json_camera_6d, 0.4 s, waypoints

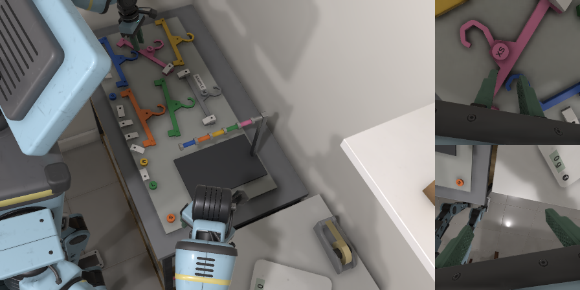R -28 219 1024, -9 50 86, 77 58 -27, 110. L -293 -376 1635, 9 59 81, -29 79 -54, 31. Base. Camera 2072, 8 -51 -86
{"right": {"position": [-0.028, 0.219, 1.024], "rotation": [0.636, -0.636, 0.437, 0.767, 0.584, -0.267], "gripper": 0.110}, "left": {"position": [-0.293, -0.376, 1.635], "rotation": [0.953, 0.183, -0.243, -0.289, 0.790, -0.541], "gripper": 0.031}, "base": [0.000, 0.000, 0.000]}

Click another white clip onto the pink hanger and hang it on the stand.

{"right": {"position": [-0.029, 0.220, 1.024], "rotation": [0.636, -0.636, 0.438, 0.767, 0.583, -0.267], "gripper": 0.110}, "left": {"position": [-0.403, -0.374, 1.621], "rotation": [0.928, -0.303, 0.219, 0.372, 0.796, -0.478], "gripper": 0.031}, "base": [0.000, 0.000, 0.000]}
